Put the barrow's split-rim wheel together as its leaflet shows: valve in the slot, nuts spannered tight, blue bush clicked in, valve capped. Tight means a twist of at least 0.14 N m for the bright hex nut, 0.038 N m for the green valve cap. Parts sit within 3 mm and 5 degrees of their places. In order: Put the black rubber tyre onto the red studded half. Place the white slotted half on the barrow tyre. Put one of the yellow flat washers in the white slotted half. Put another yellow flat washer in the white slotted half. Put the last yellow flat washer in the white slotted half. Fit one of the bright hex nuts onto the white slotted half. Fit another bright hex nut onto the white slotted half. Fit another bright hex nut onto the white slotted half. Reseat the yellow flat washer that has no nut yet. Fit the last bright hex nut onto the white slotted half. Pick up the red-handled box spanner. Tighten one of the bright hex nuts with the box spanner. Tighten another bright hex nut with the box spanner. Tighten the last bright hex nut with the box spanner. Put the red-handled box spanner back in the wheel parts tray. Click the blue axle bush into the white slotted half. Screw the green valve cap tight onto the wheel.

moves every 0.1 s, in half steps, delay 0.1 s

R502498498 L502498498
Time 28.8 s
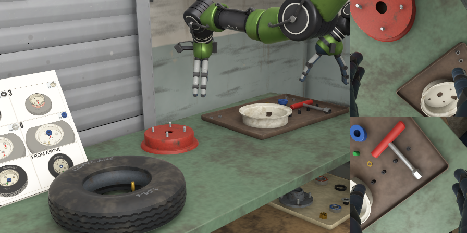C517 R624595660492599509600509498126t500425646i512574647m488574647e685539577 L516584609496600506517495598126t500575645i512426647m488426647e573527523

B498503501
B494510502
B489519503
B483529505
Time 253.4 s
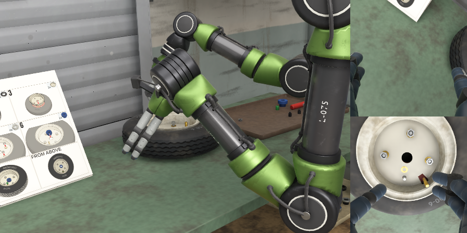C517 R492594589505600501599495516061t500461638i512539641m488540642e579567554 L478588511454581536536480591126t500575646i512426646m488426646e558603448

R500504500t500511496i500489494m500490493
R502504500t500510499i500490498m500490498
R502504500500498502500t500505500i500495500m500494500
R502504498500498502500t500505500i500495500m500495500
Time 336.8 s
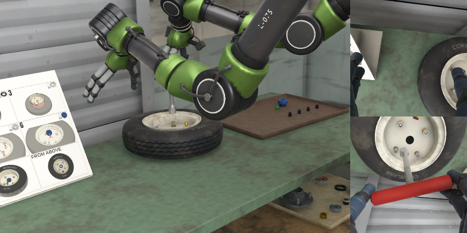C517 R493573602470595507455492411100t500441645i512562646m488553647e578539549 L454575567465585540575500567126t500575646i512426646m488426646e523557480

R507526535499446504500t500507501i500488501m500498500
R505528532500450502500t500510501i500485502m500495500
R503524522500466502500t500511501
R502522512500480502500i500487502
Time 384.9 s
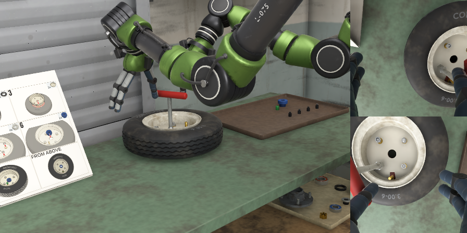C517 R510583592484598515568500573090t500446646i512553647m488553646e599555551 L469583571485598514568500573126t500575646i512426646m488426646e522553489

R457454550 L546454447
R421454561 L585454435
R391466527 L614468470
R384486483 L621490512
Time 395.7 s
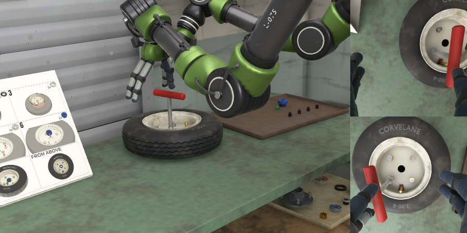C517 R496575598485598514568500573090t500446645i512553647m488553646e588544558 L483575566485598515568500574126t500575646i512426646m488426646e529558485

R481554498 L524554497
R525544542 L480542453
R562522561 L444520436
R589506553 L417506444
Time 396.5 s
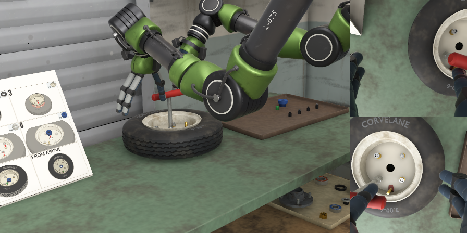C517 R507583601484598514568500573090t500446645i512553647m488553646e594549557 L473583562485598514568499573126t500575646i512426646m488426646e527559482

R521490426 L484488571
R505474474 L500472520
R499466515 L506466480
R499472525t500499500
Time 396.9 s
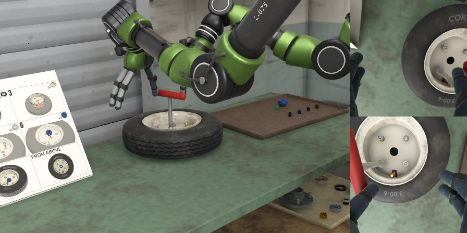C517 R510581592484598515568500573089t500446646i512553647m488553646e599556551 L469581571485598514568500573126t500575646i512426646m488426646e522552490

L505486483
L503494493
hold
hold
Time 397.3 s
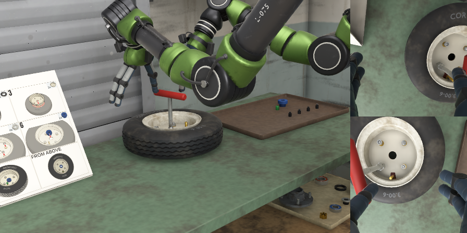C517 R510579595484598514568500573090t500446646i512553647m488553646e598554553 L469579569485598514568500573126t500575646i512426646m488426646e522553489

R462484522 L542484475
R422472539 L584472460
R387472517 L616474480
R382488482 L622490515
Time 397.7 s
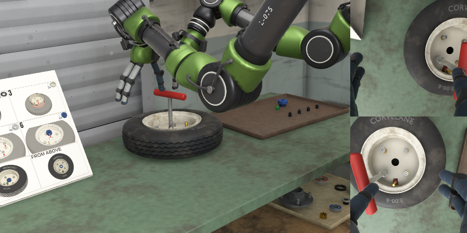C517 R503577599485598514568500573090t500446646i512553647m488553646e594550555 L476576565485598514568500574126t500575646i512426646m488426646e525555487

R413522465 L592524530
R452550477 L553552518
R495550513 L511550483
R521532543 L484532452
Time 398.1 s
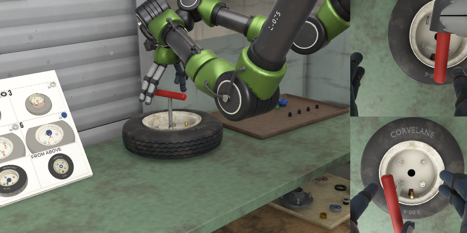C517 R490580595485598514568500573090t500446646i512553647m488553646e584540557 L489580568485598514568500574126t500575646i512426646m488426646e533560485

R542512555 L463510442
R553502548 L454502448
R543500530 L462500467
R528500515 L478498482t500499500
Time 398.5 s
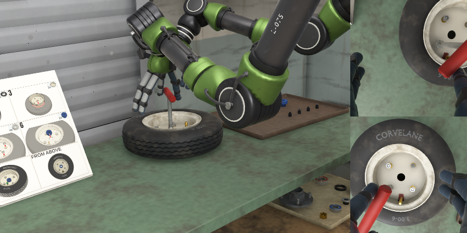C517 R495583603484598514568500573090t500445646i512553647m488553646e586541559 L484583561485598514568500573126t500576646i512426646m488426646e534562480

Rt500501499
hold
hold
Rt500502500
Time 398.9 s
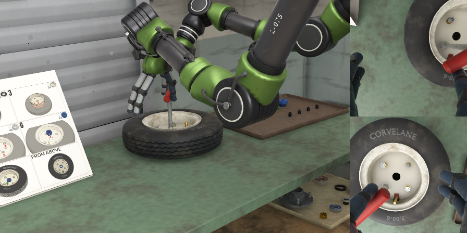C517 R497583604484598514568500573091t500445645i512553647m488553646e588543560 L482583559485598514568500573126t500576645i512426646m488426646e532562479

R516498499 L487498499t500498500
R538498498 L465498499
R549498498 L455498499
R540498498t500502501 L465498499t500499501
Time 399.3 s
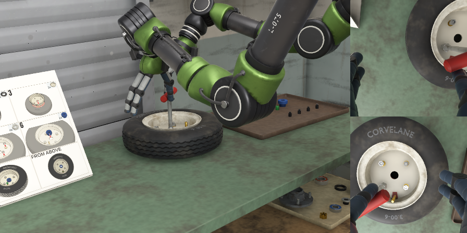C517 R500583604484598514568500573090t500445645i512553647m488553646e589544560 L479583559485598514568500573126t500575645i512426646m488426646e531561480

hold
hold
hold
Rt500503500 Lt500497501
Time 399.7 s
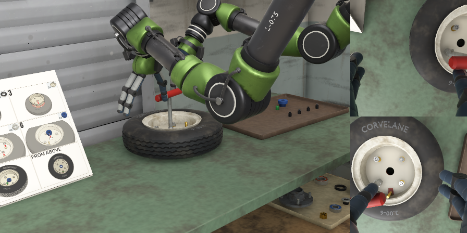C517 R503583604484598514568500573090t500445646i512553647m488553646e593547559 L476583559485598514568500573126t500576645i512426646m488426646e529560481

R505500497 L500498500
R515500493 L491498504
R522500489 L483498508t500497501
R522500489 L483498508
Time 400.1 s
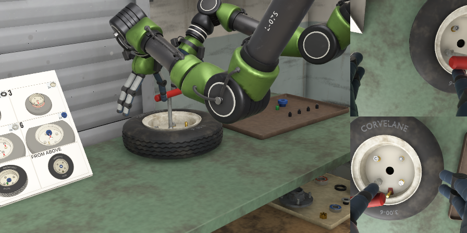C517 R504583604484598514569500573089t500446645i512553647m488553646e593548559 L475583560485598514568500573126t500575645i512426646m488426646e528560481

hold
Lt500498501
L498498500
hold
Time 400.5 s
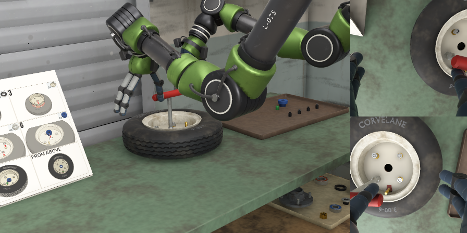C517 R506583603484598515569500573089t500447645i512553647m488553646e595549557 L473583560485598514569500573126t500574645i512426646m488426646e527558482

R505500497t500501500 Lt500499501
hold
R504494497t500506500i500495500m500494500 L502492500
R495470503t500512500i500488500m500488500 L511468496t500499501
R485448505500488498500t500512500m500488500 L506446489503498504500
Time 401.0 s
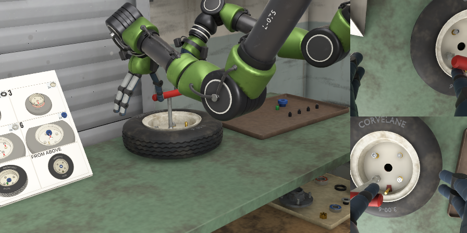C517 R506582603484598515569500573085t500449645i512551647m488550646e595549557 L473583560485598514569500573126t500574646i512426646m488426646e527558482

R481444498505454493500t500512500i500488500m500488500 L463448479513498514500
R481454488512420491500t500512500i500488500m500488500 L410468470524500526500t500501499
R485468479529398500500t500511500i500488500m500489500 L370488464532500534500
R488476474544392515500t500510498i500492499m500492499 L362496463532500534500
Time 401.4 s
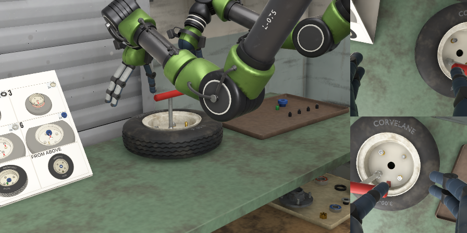C517 R503575603484598514548495588055t500464646i512537647m488536646e589543561 L466576558477595522568500573126t500574646i512426646m488426646e525558481

R492480473558396531500t500503500i500497500m500497500 L383498469527500529500
R496482472569402539500t500507499i500494499m500494499 L414496477521500524500
R497482474577404535500t500517496i500486498m500487498 L452496487
R497482474581404526500t500505499i500496499m500496499 L478496494
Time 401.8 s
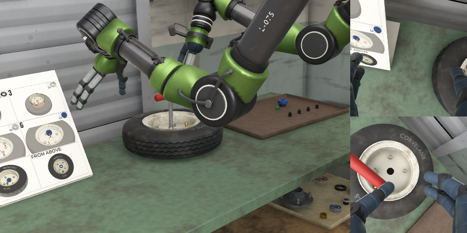C517 R501572599457586528497468595040t500472645i512529646m488529646e591547557 L447575553463586535569500573126t500575646i512426646m488426646e522559475

R493480475584404509500t500494501i500503501m500503501
R488480474587404496500
R486480472589406484500
R486480470588406473500 L502498498
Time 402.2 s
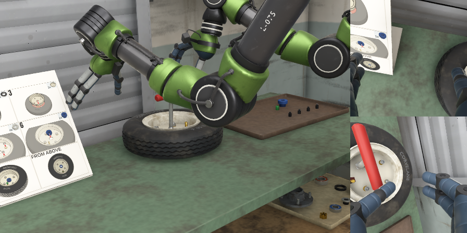C517 R499568596435567535458430557041t500471645i512529647m488528646e596554549 L445575553461585536568500573126t500575646i512426646m488426646e521559474

R486482470584408464500
R486484470578408455500
R484488471568406443500
R482494473555406431500
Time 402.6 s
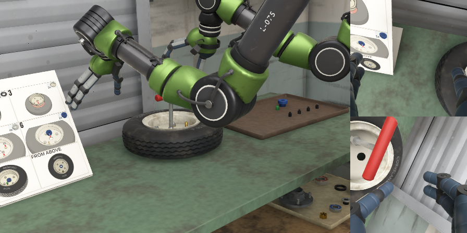C517 R496566591430565530430429493044t500469645i512530647m488529647e594555543 L445575553461585536568500573126t500575646i512426646m488426646e521559474

R483500477537408421500
R484504481518412412500
R487506486502422410500
R488508490487430411500
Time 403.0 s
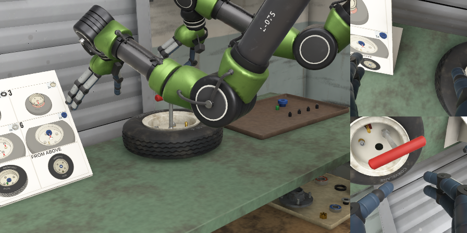C517 R493567587452587514424467443044t500469645i512530647m488529647e584547542 L445575553461585536568500573126t500575646i512426646m488426646e521559474

R492508493481436420500
R495508495478436435500
R497510495479438447500
R499516494479426459500
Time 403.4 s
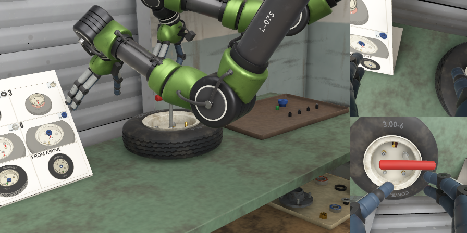C517 R491569586492600495441491420044t500469645i512530647m488529647e568527546 L444575553461585536568500573126t500575646i512426646m488426646e521559474

R498522492479408476500
R501528494478390490500
R501534496474380503500
R504534497473376510500
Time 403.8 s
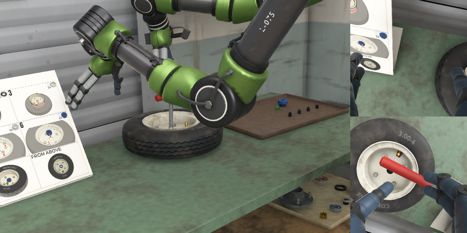C517 R491573585512598484486486402044t500469645i512530647m488529647e563517548 L445575553461585536568500573126t500575646i512426646m488426646e521559474

R504534497470374514500
R502536498475388516500
R502540500481416514500
R502536502488448511500
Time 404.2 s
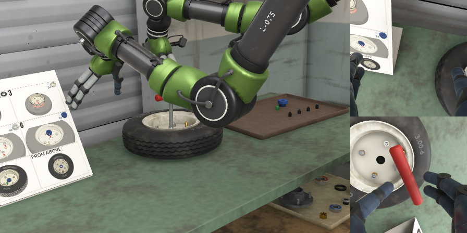C517 R491578584519596479549472417044t500469645i512530647m488529647e569527549 L445575553461585536568500573126t500575646i512426646m488426646e521559474

hold
hold
R504502499498496502500
hold
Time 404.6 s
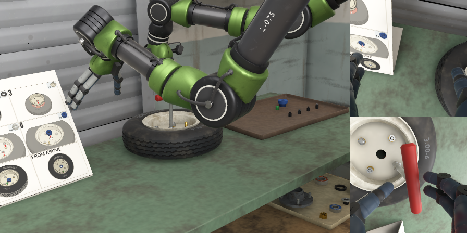C517 R490582584519596478563471428044t500469645i512530647m488529647e571529550 L445575553461585536568500573126t500575646i512426646m488426646e521559474

hold
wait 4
R506498501
hold
hold
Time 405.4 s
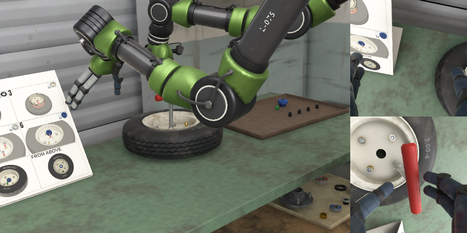C517 R490583584519596478563471428044t500469645i512530647m488529647e571530550 L445575553461585536568500573126t500575646i512426646m488426646e521559474

R504498499
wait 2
R509498494500498500500t500504500i500495500m500495500
R516496490500494500500
R516498490t500504500i500495500m500495500
Rt500504500i500495500m500495500
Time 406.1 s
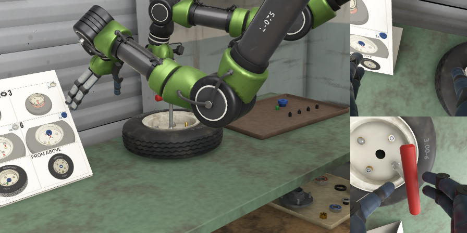C517 R491583584519596478564471429038t500471645i512527647m488527647e572531550 L445575553461585536568500573126t500575646i512426646m488426646e521559474

Rt500504500i500495500m500495500
Rt500504500i500495500m500495500
Rt500504500i500494500m500495500
Rt500504500i500495500m500495500
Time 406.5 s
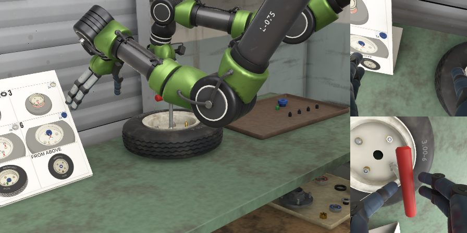C517 R492583583520596479565471430028t500476645i512522647m488521647e573532549 L445575553461585536568500573126t500575646i512426646m488426646e521559474

Rt500504500i500494500m500495500
Rt500504500i500494500m500495500
Rt500504500i500494500m500495500
Rt500504500i500494500m500495500
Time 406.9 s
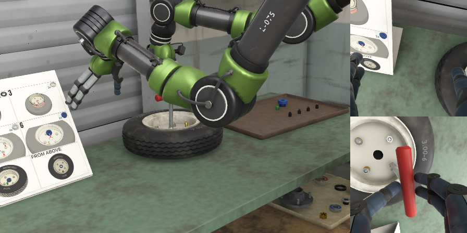C517 R492583583520596478565471430018t500480645i512515647m488516647e573532549 L445575553461585536568500573126t500575646i512426646m488426646e521559474

Rt500504499i500496498m500497499
R504498499t500514495i500489495m500490496
Rt500523489i500482491m500483492
Rt500525487i500480491m500481491
R504494499t500525487i500479490m500480491
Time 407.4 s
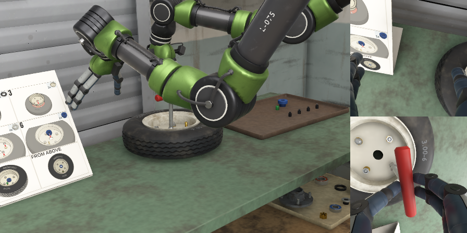C517 R492583583520596478565471430014t500482645i512513647m488513646e573532549 L445575553461585536568500573126t500575646i512426646m488426646e521559474

R504490499t500524488
R502484500
R502474502
R502462502
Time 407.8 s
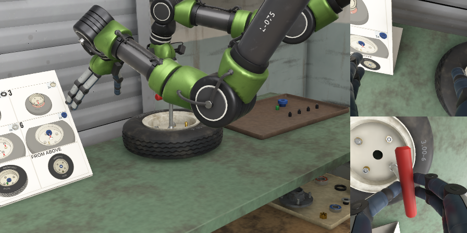C517 R492582583520596478565471430013t500483644i512513646m488513646e573532549 L445575553461585536568500573126t500575646i512426646m488426646e521559474

R501448504500498500500
R487444517500494500500
R468452541500490500500
R455464556500488500500
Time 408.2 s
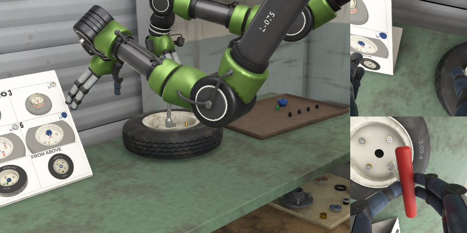C517 R492575584520596479566471430013t500483644i512513646m488513646e572530550 L445575553461585536568500573126t500575646i512426646m488426646e521559474

R455478556500488500500
R468486541
hold
hold
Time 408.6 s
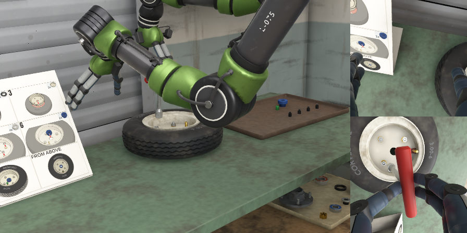C517 R484571592522595480570470435013t500483644i512513646m488513646e564510556 L444575553461585536568500573126t500575646i512426646m488426646e521559474

hold
hold
hold
hold
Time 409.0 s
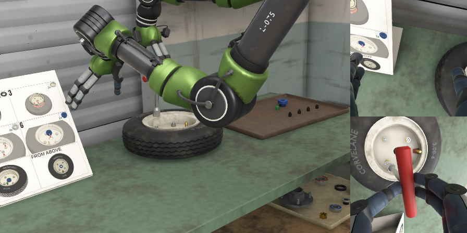C517 R483571593521596480570471435013t500483644i512513646m488513646e563506557 L445575553461585536568500573126t500575646i512426646m488426646e521559474

hold
R508496498
hold
R510496498
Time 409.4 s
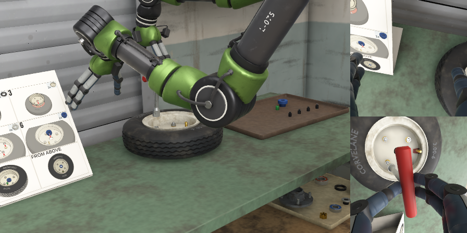C517 R483571594521596480570471435013t500483644i512513646m488513646e563506557 L444575553461585536568500573126t500575646i512426646m488426646e521559474

hold
hold
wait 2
L504498501
R510496500 L507498505 B500502500
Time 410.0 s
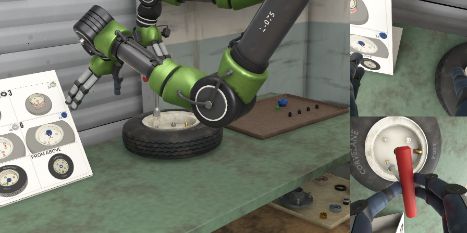C517 R483571594521596480570471435013t500483644i512513646m488513646e563507557 L445575553461585536568500573126t500575646i512426646m488426646e521559474

R515496503 L512498508 B500505500
R520498508 L516498509 B500508500
R523498512 L519498510 B501509500
R526498515 L524498515 B501511500
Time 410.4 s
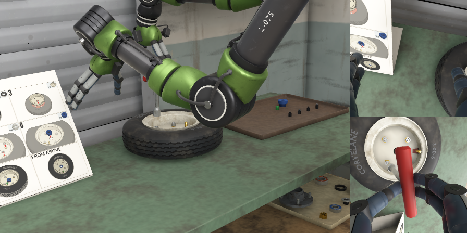C517 R483571593521596480570471435013t500483644i512513646m488513646e563509556 L445575553461585536568500573126t500575646i512426646m488426646e520559473

R530498518 L529498521 B501513500
R535498521 L534498524 B501515500
R537496523 L534498524 B501515500
R537496523 L536498525 B500516500
